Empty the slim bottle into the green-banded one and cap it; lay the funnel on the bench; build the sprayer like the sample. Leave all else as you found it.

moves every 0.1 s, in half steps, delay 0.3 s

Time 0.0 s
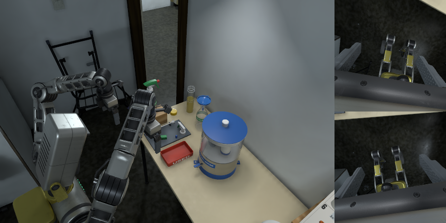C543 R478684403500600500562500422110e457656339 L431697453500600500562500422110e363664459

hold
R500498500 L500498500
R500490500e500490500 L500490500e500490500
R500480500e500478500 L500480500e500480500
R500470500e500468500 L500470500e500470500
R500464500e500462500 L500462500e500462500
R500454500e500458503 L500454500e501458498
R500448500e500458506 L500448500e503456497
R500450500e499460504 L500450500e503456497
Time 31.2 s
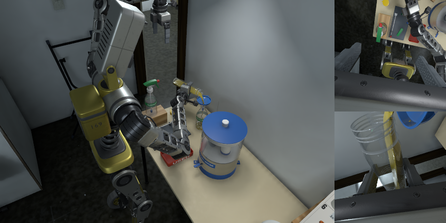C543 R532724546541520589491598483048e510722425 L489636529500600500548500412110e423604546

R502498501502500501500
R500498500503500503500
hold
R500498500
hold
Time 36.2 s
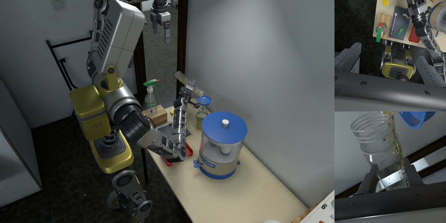C543 R535717543537508592469595504047e505726422 L489636529500600500548500412110e423604546

R505490494511500509500e489506498
R508490494511500509500e493506496
R508490494509500511500
R505490494509500511500
R504494495
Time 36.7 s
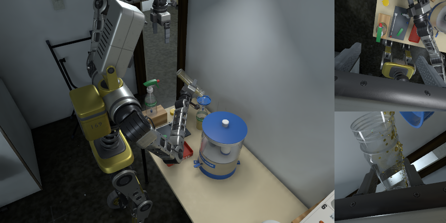C543 R536714542537503593460591513047e502728421 L489636529500600500548500412110e423604546

hold
hold
hold
hold
R493514508488500487500 L512524505500494497462
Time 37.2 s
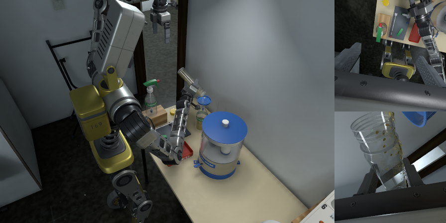C543 R537713541536501593456588517047e501728421 L489636529500600500548500412110e423604546

R485528514474500472500 L523550510500488497500e510518522
R482536518463500463500 L537578516500480494500e519528533
R482540518459500459500 L548598518499476492500e522530530
R487540512457500455500 L552608519499472492500e526532528
R491538508455500454500 L554610520499472492500e534540531
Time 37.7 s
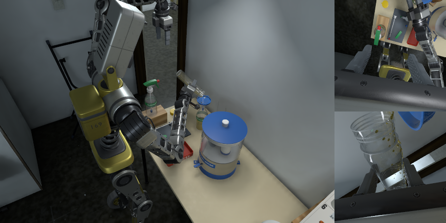C543 R535718543537510592472596501047e504726423 L494646531502600500556499417072e425607550

R496534505455500454500 L553612522498472490500
R496530505457500455500 L551612523498472490500
R496524502457500458500 L544612522498474493500
R492516493459500459500e519476521 L539612523497476495500e537550524
R482506469468500467500e518486497 L530612523498476496500e534554524
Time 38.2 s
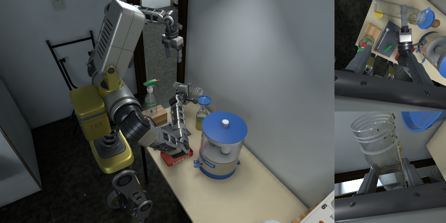C543 R532728546546529584513591461047e510720428 L508676536510599501575493434072e434617557

R474500444477500472500e515500471 L522614524497478497500e529562528
R480506438475500468500e512502468 L512614523498480499500e526562525
R490516444467500459500e511498481 L505614528499482502500e520570525
R498524453459500452500e511494494 L495616530499484504500e516570521
R501526456455500451500e510492501 L487618531498484506500e510578522
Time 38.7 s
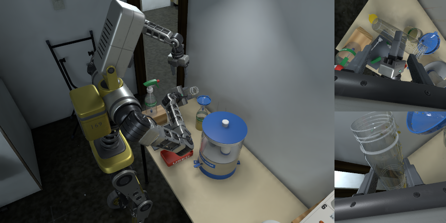C543 R528731534559536573542563435047e514718426 L516710543512599501588490453072e443632563

R501526456452502451500e508490507 L480616530498486506500e508572518
R500528457451502455500e505492507 L475618529498486509500e508568512
R499534470464500469500e498500506 L474618530499486510500e506576508
R500538482480500483500e496504502 L474616530501488508500
R501526493492500493500 L478610526499490507500
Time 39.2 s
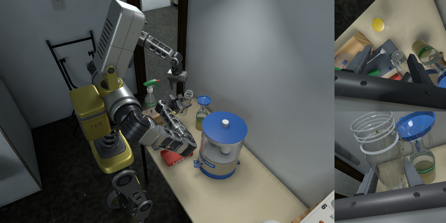C543 R527737524573535558558513420047e517716426 L512739550506600500594494465072e447652568

R498510499 L484602518499492504500
L492586509
L499566502
L500536500
hold
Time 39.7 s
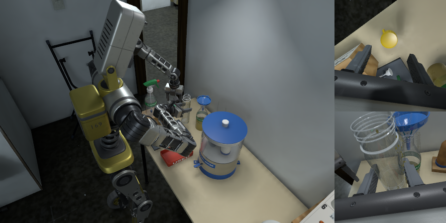C543 R527743521576534555559501419047e516716426 L507767556500600499596500473072e450670567

hold
hold
hold
hold
L500516497502500501500
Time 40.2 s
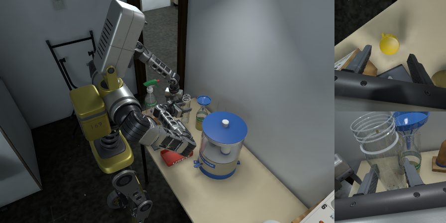C543 R527743521576534555559501419047e516716426 L507772556500600500596500473072e451672566

L498534496
L497544497
L498542499
L500534500
L500530500
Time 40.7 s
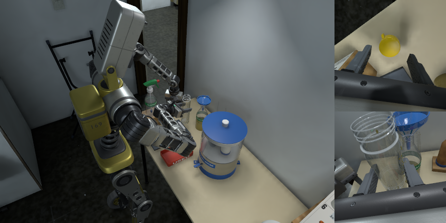C543 R527743521576534555559501419047e516716426 L507778556500600500596500473072e452676565

L498528499
L500526500
L500516500
hold
hold
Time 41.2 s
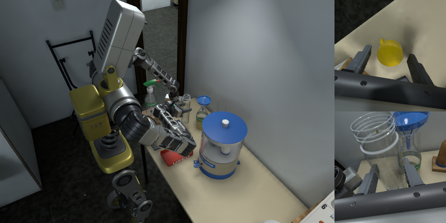C543 R527743521576534555559501419047e516716426 L506786555500600500596500473072e454682562

L500500500500500500468
hold
hold
hold
hold
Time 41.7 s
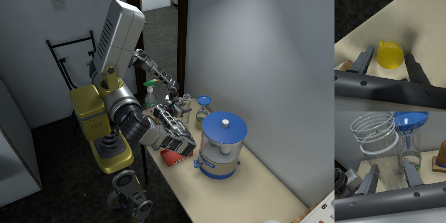C543 R527743521576534555559501419047e516716426 L507787555500600500596500473049e454683562

hold
L500476500
L499450502500494500500
L496434507500472500500e476464524
L494430513500450500500e471464525
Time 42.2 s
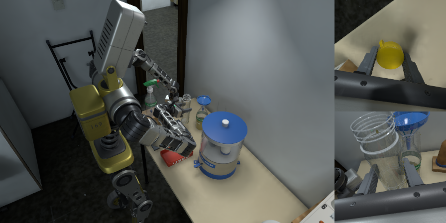C543 R527743521576534555559501419047e516716426 L507785555500600500596500473049e454682562

L491428516500434500500
L490428518500426500500
L490428518499424502500
L492428519499422502500
L493428515500422500500
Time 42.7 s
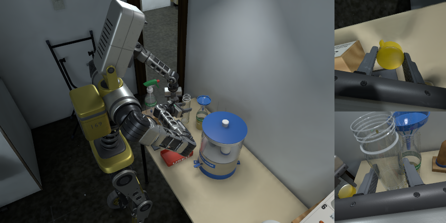C543 R527743521576534555559501419047e516716426 L505766559500600501598500520049e446670569

L494430510500422500500
L499432502500422500500e482462506
L502436494500422500500e494462500
L506438484500422500500
L510442477500422500500
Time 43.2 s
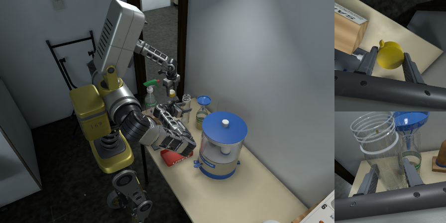C543 R527743521576534556559501419047e516716426 L503747562500600500560500580049e439660572

L515444468500422500500
L518446458499424502500
L523448449499424502500
L527452438500422500500e534466479
L530456431500422500500e542464473
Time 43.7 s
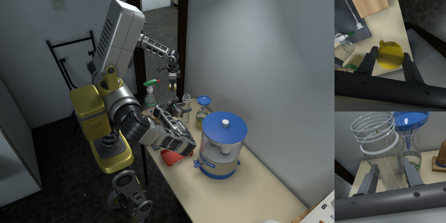C543 R527743521576534555559501419047e516716426 L507730553500600500486500599049e440652571

L535458425500422500500e547464467
L538460419500422500500
L536460418500422500500
L536460418500422500500
L537460421500424500500
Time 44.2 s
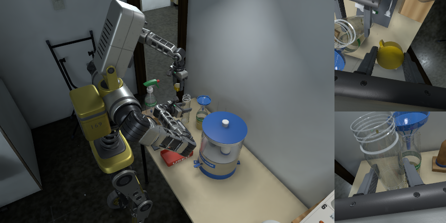C543 R527743521576534555559501419047e516716426 L515719536500600500429500570049e451643563

L532466432498436499500
L523474449498450499500
L512486474498472499500
L504496493500490500500
L500500500
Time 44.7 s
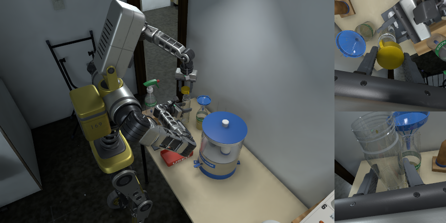C543 R527743521576534555559501419047e516716426 L523710517500600500401500516049e462636551

hold
L500502500
L502514507
L501528514
L503536515
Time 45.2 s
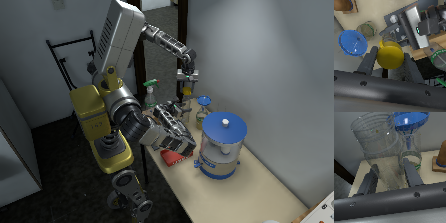C543 R527743521576534556559501419047e516716426 L523709515500600500401500511049e463636550

L501536514
L501528508
L500520503
L502516501
L500514500
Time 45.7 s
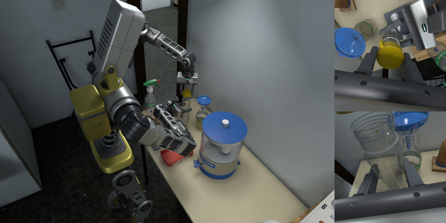C543 R527743521576534555559501419047e516716426 L524717519500600500401500511049e464640552

L500510500
hold
hold
hold
L500508500
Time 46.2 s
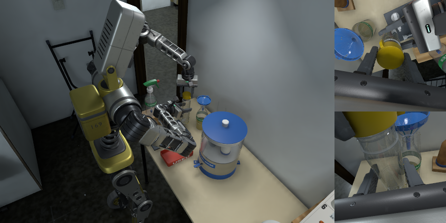C543 R527743521576534555559501419047e516716426 L524720519500600500401500511049e465642552

L500516500
L500514500
L500506500500502500500
L500500500500518500500
L500500500500538500500
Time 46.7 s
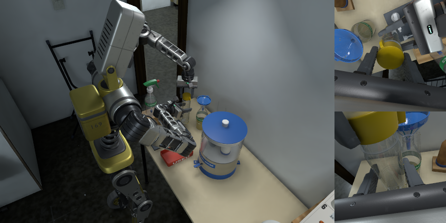C543 R527743521576534555559501419047e516716426 L524723519500600500401500511049e465643552

L500500500500562500500e497502503
L500502500500580500500
L500502500500592500500
L500502500500598500500
L500500500500602500500
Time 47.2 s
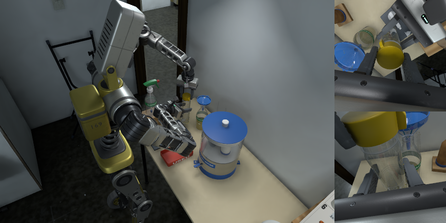C543 R527743521576534555559501419047e516716426 L524723519500600500414500552049e465644552

L500500500500604500500
L500500500500602500500
L500502500498602499500
L500502500498602499500e500508503
L500500500500604500500
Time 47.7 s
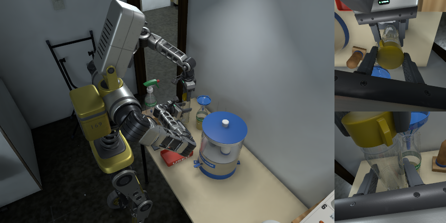C543 R527743521576534555559501419047e516716426 L524723519500600501491499600049e465648554

L500500500500604500500
L500500500500602500500
L500502500498602499500
L500502500498604499500
L500500500500604500500
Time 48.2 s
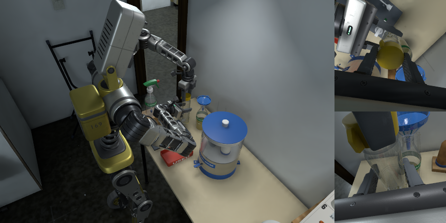C543 R527743521576534555559501419047e516716426 L524723519500600501576500566049e464651555

L500500500500602500500e499502502
L500500500499602502500
L500500500499602502500
L500500500500602500500
L500502500498604499500
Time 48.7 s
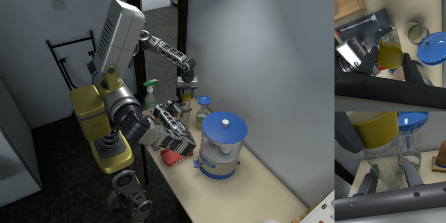C543 R527743521576534555559501419047e516716426 L524723519500600501594500467049e464653556

L500502500499604502500
L500500500499602502500e500502500
L500500500500596500500
L498500499500588500500
L500500500500570500500
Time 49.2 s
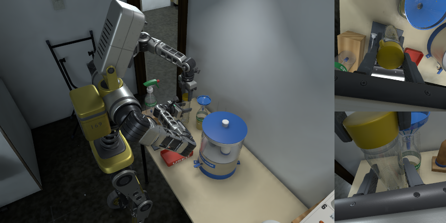C543 R527743521576535555559501419047e516716426 L524723519500600500537500407049e464655556

L500500500499552502500
L500500500499528502500
L500500500500510500528
hold
hold
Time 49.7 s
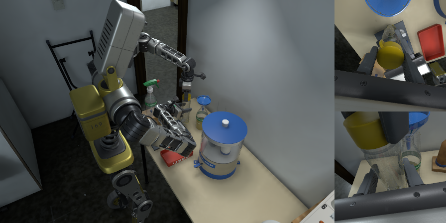C543 R527743521576535555559501419047e516716426 L524724519500600500481500402049e464656557

hold
L500500500500496500500
L500500500500480500500
L500500500500462500500
L500500500500438500500
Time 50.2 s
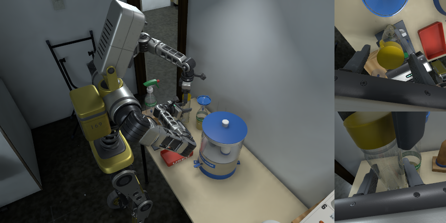C543 R527743521576534555559501419047e516716426 L524723519500600501482501402077e464656557

L500500500500418500500
L500500500500404500500e498488499
L498500499500398500500
L498500499500396500500
L501500498500394500500
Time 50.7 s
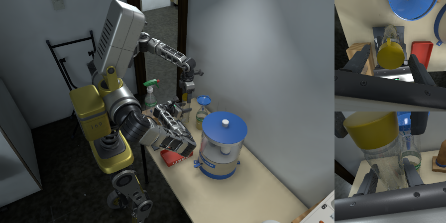C543 R527743521576534555559501419047e516716426 L524724519500600501542500409077e464655556

L500500500500394500500
L500500500500394500500
L500500500501394498500e500486497
L500500500501396498500
L500500500500396500500
